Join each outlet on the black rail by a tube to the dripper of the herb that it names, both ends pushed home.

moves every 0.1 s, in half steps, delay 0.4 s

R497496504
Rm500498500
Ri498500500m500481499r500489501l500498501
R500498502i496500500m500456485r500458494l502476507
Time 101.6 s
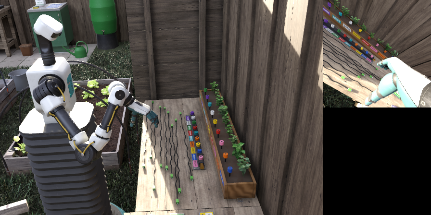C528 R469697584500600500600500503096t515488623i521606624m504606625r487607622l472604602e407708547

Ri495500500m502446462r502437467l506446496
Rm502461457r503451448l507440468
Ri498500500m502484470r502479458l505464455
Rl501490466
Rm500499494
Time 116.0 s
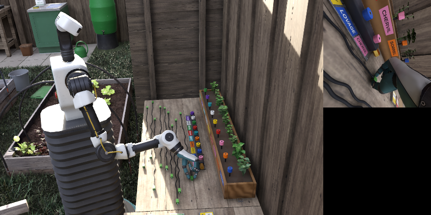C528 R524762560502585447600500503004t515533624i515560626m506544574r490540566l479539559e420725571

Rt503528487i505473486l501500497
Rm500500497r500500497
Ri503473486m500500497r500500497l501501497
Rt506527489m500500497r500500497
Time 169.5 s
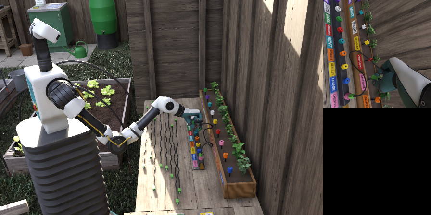C528 R540718600546584470571486569000t516536624i516558625m507545563r490543556l478542551e435716574

R591530492495494497500
R563538501
R530538504
R505524503
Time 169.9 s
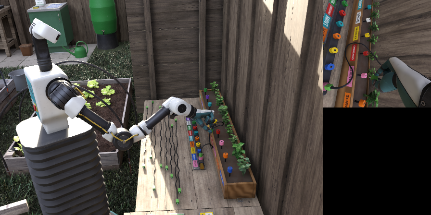C528 R557718593554577467559494581000t515536624i516558625m507545563r490543556l478542551e445706573

R496508501
hold
hold
hold
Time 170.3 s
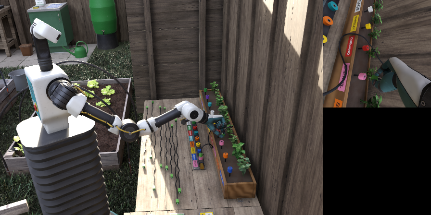C528 R566726593554577466558494581000t515536624i516558625m507545563r490543556l478542551e449701578

hold
hold
R498494502
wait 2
R496496501
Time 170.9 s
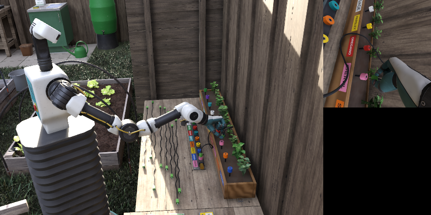C528 R566726593555577467558494581000t515536624i516558625m507545563r490543556l478542551e449701578

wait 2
R496500501497500504500
R495506503497498505500
R497506504497498504500
R498506502
R496506499502500498500
R494508499505500495500
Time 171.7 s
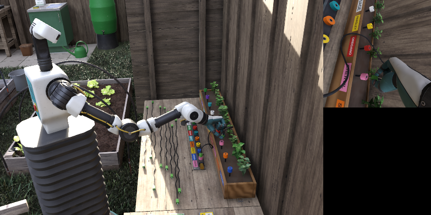C528 R565727593553578466558496581000t515536624i516558625m507545563r490543556l478542551e450701579

R494508499506494491500t505527488
R492512498504490491500
R492516500499502485500
R491520504494514478500
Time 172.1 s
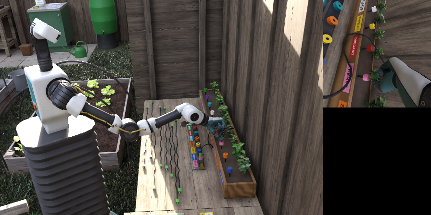C528 R566729594554577467558494581000t515536624i516558625m507545563r490543556l478542551e449701578

R488520508491520474500
R488522508491516476500
R491522504495504485500t509526488
R494522499499492494500
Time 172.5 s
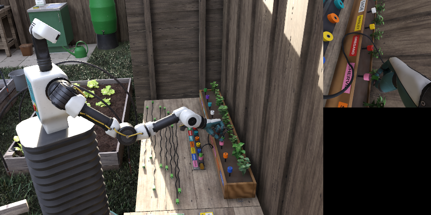C528 R565730593562571466558488581000t514537624i516558625m507545563r490543556l478542551e445706577

hold
R496518497
R496518499499498504500
Rt512525489
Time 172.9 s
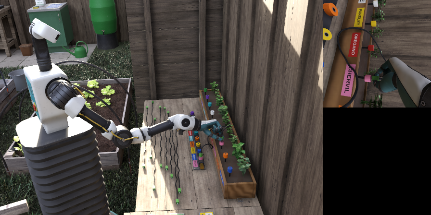C528 R564731594570561462559482579000t512538623i516558625m507545563r490543556l478542551e440711577

hold
hold
R496508501t506513496i502486495
R498500502t499500500i500499500
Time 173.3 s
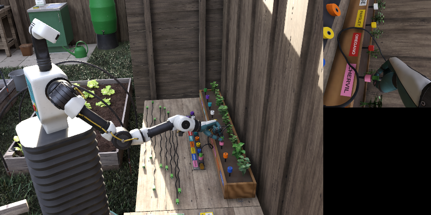C528 R564731594571561464557482580000t512538623i516559625m507545563r490543556l478542551e440711576

R498500502t500498500i500502500
R498498502t501496500i500504500
R497492504497500504500t501497500
R497482505493500507500
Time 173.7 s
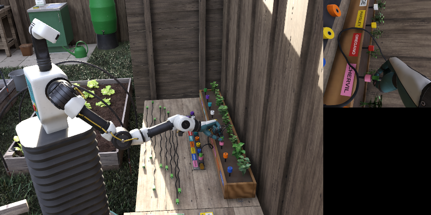C528 R564731594570561464557483580001t511537624i516559626m507545563r490543556l478542551e440711576

R499474506488500510500t501498500m500500502r500499502l500499501
R501472506485500513500t502498501m500498506r500500504l501498505
R501474504487500514500m500499504r500499503l500499503
R499476504490500510500t502499501m499499506r501497504l501498504
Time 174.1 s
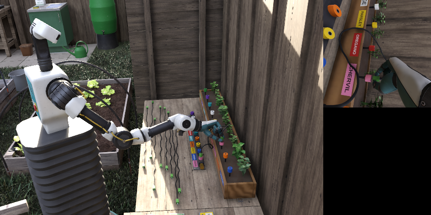C528 R564730594568562462557486581006t512533624i516563626m507545563r490543556l478542551e441710577

R498484502493500505500m499500505r500498504l501498503
R496492501t501500500m500500505r500498504l501499503
Rr500500502
Rm500500502r500500502l500500501
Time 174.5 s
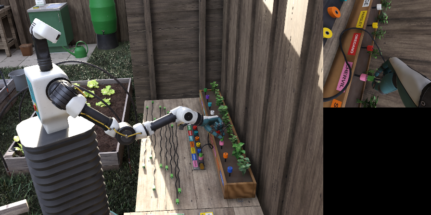C528 R565726595563564457558498581008t514531625i516564626m507544569r490541560l478540555e445706581

Rl500500501
Rt500506500i500494500r500501502l500501501
R496496499
R496496499500502500500t500506500i500494500
Rt501506500i501494500
R496496499500500500500t500506500i501494500
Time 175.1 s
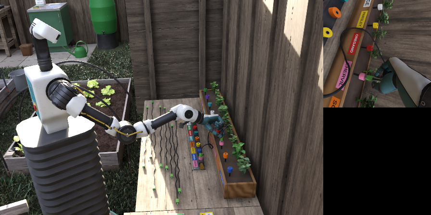C528 R565725595563564456558500582006t515532625i516562626m506544574r490540565l478539559e445706581

Rt500502499
Rt501512496i502487496m500500499r500500499
R498498500t502520493i503480492m500500497r500500497l501500497
R498502498t503525491i504476490
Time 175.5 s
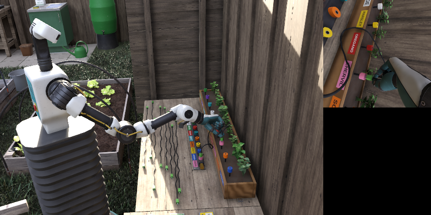C528 R564725595562564455558500581000t515538625i516556627m506544574r490541566l478539559e445706581

R497508495m500500497r500500497
R497512495m500500497r500500497l500500498
Rm500500497r500500497l500500498
Ri504475489m500500497r500500497l500501498
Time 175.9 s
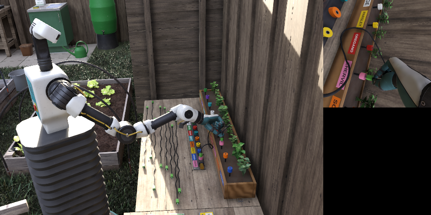C528 R565725595563564455558500581000t514539625i516555627m506544572r490540564l479539557e445706581

Rm500500497r500500497l501501498
hold
Rm500500497r500501497l500501498
R494512499
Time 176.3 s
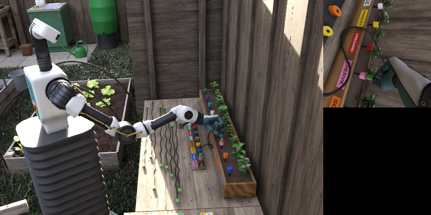C528 R565726594563563455558499581000t513540625i516556627m506544568r490540560l479540554e445706581

R493518496
R491526496m500501498r499501499l500501499
R489532494
R489538494
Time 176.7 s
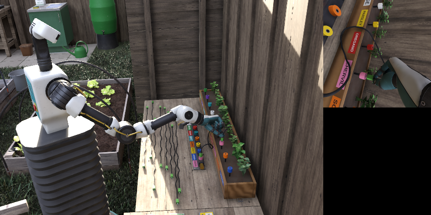C528 R565726594563563456558499581000t513540625i517556627m506544565r490541557l479541552e445706581

R491540494
R493540494
R495538493
hold
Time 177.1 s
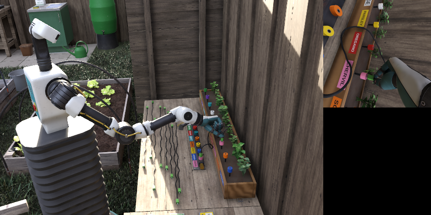C528 R564727594564563456558498581000t511541624i516556627m506545563r490542556l478542551e444707580

hold
R499524496
R501510496
R503502496
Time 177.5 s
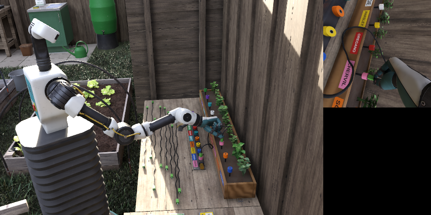C528 R564727594565562456558497582000t511541624i516556627m506545563r490542556l478542551e444707580

R502494498
R500488498
R500482498
hold
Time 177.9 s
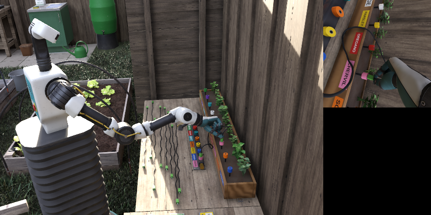C528 R564727594563564456558499581000t512541625i517556627m506545563r490542556l478542551e444707580

hold
hold
R498490500t504519492i503478491m500500501r500501500
R498494502t503507496i501490496m500499505r500500502l500500502
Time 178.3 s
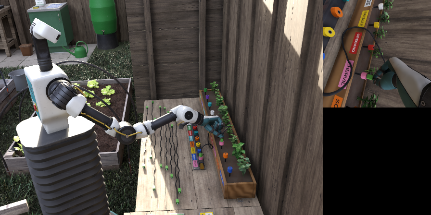C528 R564726594562565456558500581000t513540625i517555627m506545563r490542556l478542551e445706580

Rt502494499i499504498m500499509r500499505l500498504
R493490503t502490500i499510499m500499505r500498509l501498505
R479486514t501490500i498511499m500501504l500499503
R459484528t501493500m500500502l500500502
R441470541t501498500i500502500m500500502l500500502
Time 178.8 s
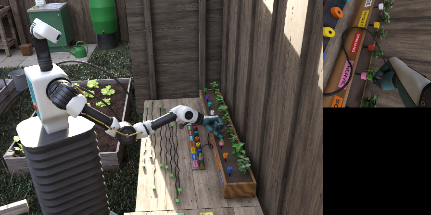C528 R564727594562564455558500581000t513538625i517555626m506544566r490542558l478542552e445706581

R429454545m500500502
R426434532502504500500t500501500m500500502
R431424510504508503500l500500501
R434440474505520503500
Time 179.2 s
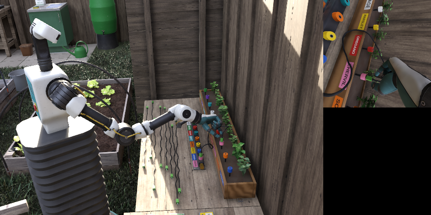C528 R559724597562564455558500581012t515528624i515566625m506544572r490540566l478540557e441710582

R438466442509530506500l501499501
R444490425511536506500
R450498418511538506500
R450508418511538506500
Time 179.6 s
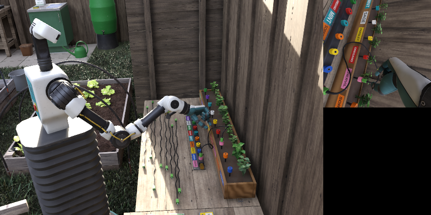C528 R545712602560565454561499579011t515529624i515565625m506544574r490540566l478540558e435715583

R449516420511538506500
R449526420509536506500
R452534418509536506500
R451544420511536506500
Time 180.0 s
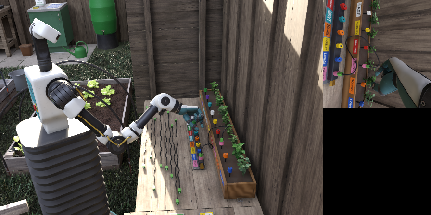C528 R534711586545571446579496561010t515529624i515565625m506544574r490540566l479539559e432718572

R453552423511536506500
R454558425509534506500
R456560426509534506500
R456564428509532504500
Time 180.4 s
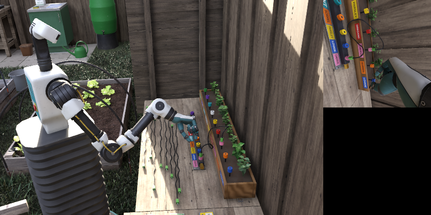C528 R524717569528577442592496539010t515529624i515565625m506544574r490540566l479539559e426719556

R459568430509530504500
R467574440507524504500
R476576448505518503500
R485568464504510503500
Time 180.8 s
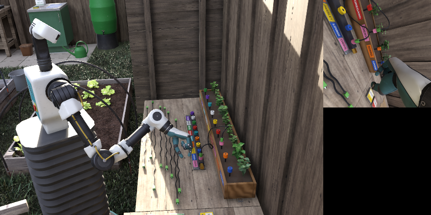C528 R513732552509582444599498513010t515529624i515565625m506544574r490540566l479539559e418717539

R494550478
R500526492
hold
hold
